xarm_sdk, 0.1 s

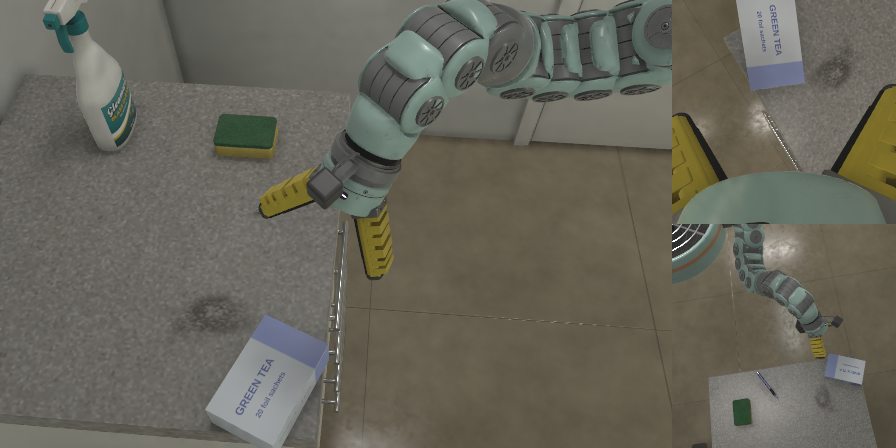R 463 -423 1107, 37 -38 -85, -37 -90 24, 87. Camera 825 -377 1680, -56 -5 -83, -8 100 0
arm.set_servo_cartesian([462.6, -423.3, 1107.1, 164.1, -28.4, -14.7])
arm.set_gripper_position(848)

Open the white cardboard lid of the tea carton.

arm.set_servo_cartesian([462.6, -423.3, 1087.1, 164.0, -28.4, -14.7])
